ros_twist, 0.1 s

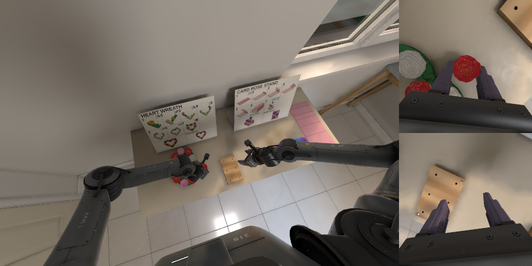R 290 -308 107, 24 16 -96, 56 -83 0, 66. L 307 -64 31, 14 -25 -96, -87 -50 0, 45. Base. Camera 214 -16 893, 35 -10 -93, -28 -96 0

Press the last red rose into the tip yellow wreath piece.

right_twist: {linear: {x: 0.000, y: 0.000, z: 0.000}, angular: {x: 0.00, y: 0.00, z: 0.00}}
right_gripper: {position: 0.066}
left_twist: {linear: {x: 0.002, y: 0.014, z: 0.106}, angular: {x: 0.00, y: 0.00, z: -0.13}}
left_gripper: {position: 0.035}
cmd_vel: {linear: {x: 0.000, y: 0.000}, angular: {z: 0.00}}
